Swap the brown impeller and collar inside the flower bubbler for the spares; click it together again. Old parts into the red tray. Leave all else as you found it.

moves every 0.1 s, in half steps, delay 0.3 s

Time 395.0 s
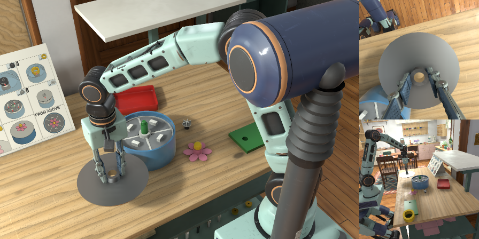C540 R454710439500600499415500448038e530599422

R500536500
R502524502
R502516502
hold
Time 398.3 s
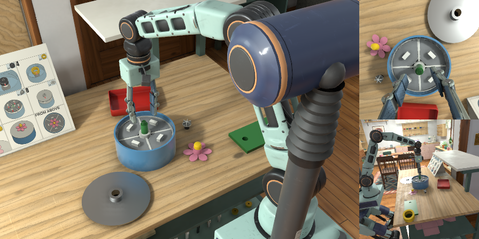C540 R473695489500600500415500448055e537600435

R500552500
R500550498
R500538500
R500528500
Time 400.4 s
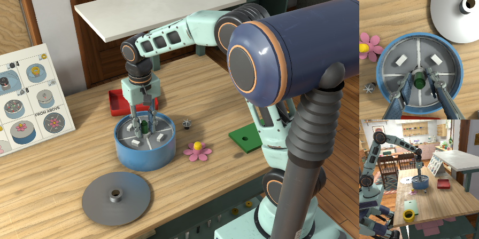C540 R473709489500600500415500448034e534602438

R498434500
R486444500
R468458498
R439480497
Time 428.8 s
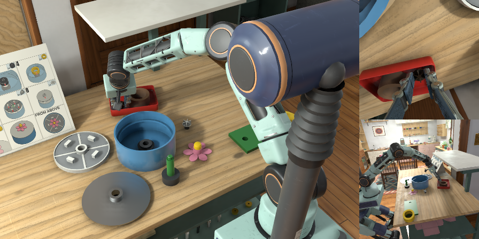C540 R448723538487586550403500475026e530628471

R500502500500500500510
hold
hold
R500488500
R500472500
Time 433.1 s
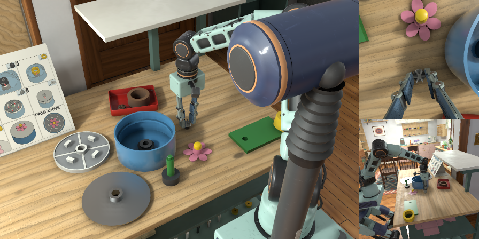C540 R506724515500600500415500448028e572618471

R500478500
R500456500
R500434500
R493420495
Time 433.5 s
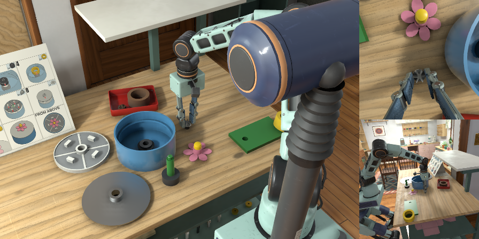C540 R506722515500600501415500448028e572617470

R482418486e495480476
R463426474
R445438458
R429452444
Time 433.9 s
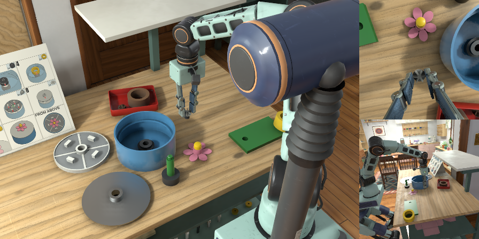C540 R505708514500600501415500448028e573612464

R423462438
R421476439e455498497
R421490439e456506503
R429512446e457508507
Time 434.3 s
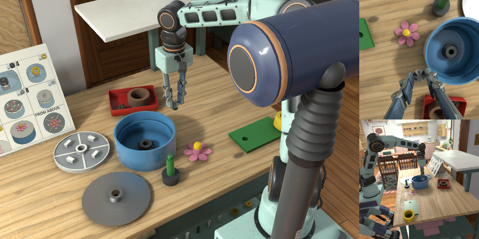C540 R492695504500600501415501448028e564608459

R445538456
R467562474
R487578489
R498576498
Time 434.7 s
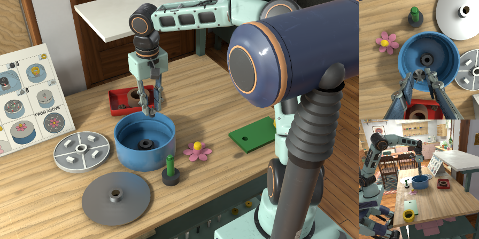C540 R475697491501600501415501448028e555610460

R500554500e496518521
R500530500500500500500
hold
hold
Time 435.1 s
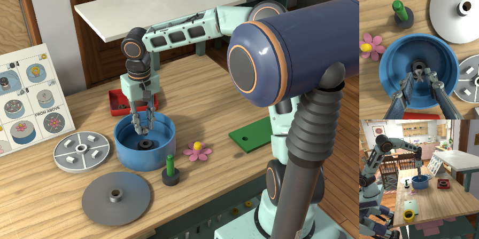C540 R473711489500600500415500448028e552614465

hold
hold
R500502500
R502506500
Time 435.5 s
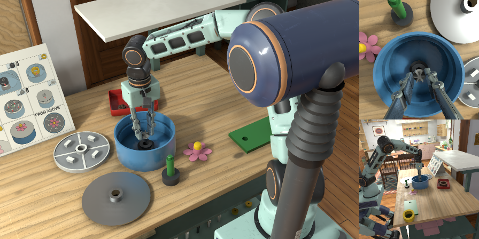C540 R473713489500600500415500448028e552614466

R502510500
R500512502
R500512500
R500510500
R500510500
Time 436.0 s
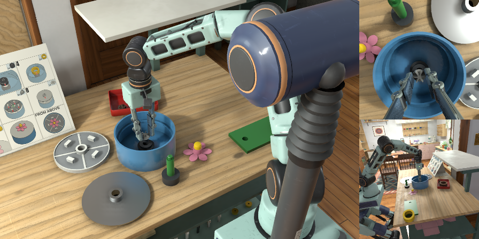C540 R473715489500600500415500448028e551615466

R500510500
R500510500
R500512500
R500512500
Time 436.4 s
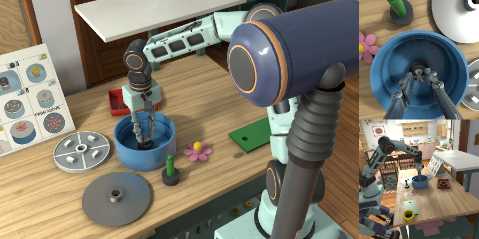C540 R473717489500600500415500448028e551615467

R500512500
R500510500
R500510500
R500508500
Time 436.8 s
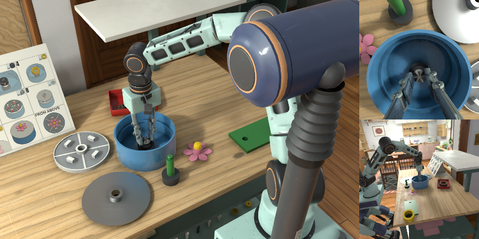C540 R473720489500600500415500448028e550616467

hold
hold
R500500500
hold
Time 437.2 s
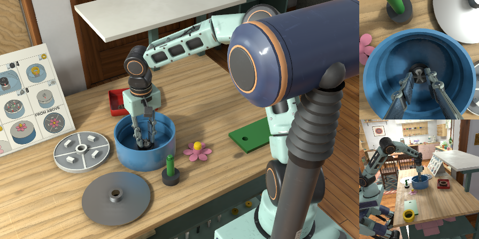C540 R473721489500600500415500448028e550617468

hold
hold
R500500500500500500540
hold
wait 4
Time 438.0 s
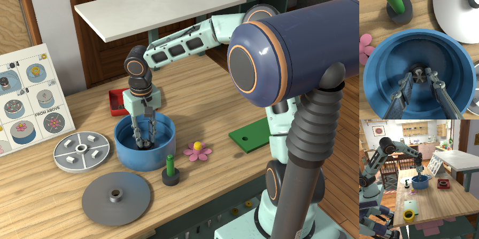C540 R473721489500600500415500448042e550617468

R500494500
R500480500
R500458500
R500432500
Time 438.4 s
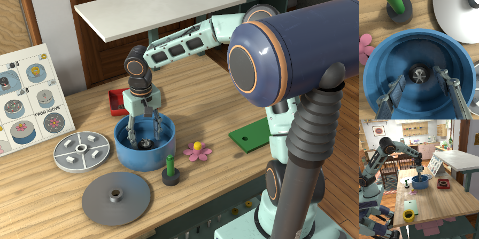C540 R473721489500600500415500448068e550616468

R502416498
R507420489e519476474
R517434472
R536454446
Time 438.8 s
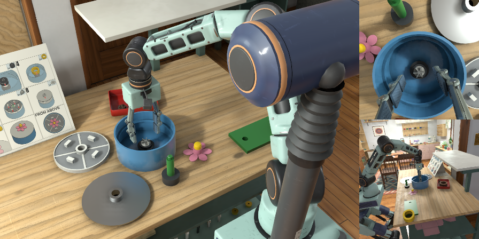C540 R473709489500600500415500448068e552611462

R549470422498500500500
R556486411e545450416
R555500413e538456411
R553508417e530464408
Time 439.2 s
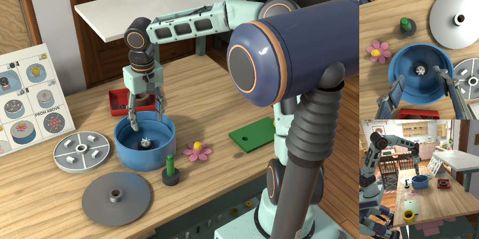C540 R479697480500600501415500448068e560602450

R544516431e519474421
R529524456e509488459
R514522478
R505512493
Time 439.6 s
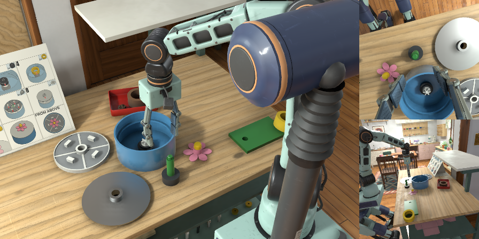C540 R490697462500600501415500447068e566594430

hold
R500500500
hold
R500506500
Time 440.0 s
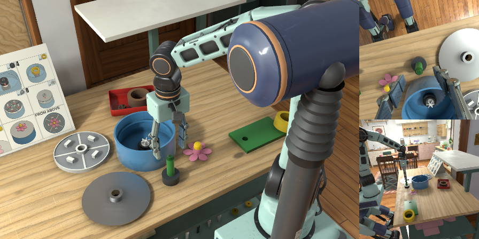C540 R493701457500600500415500447068e567594429

R502524500
R502550500
R500576500
R500586500
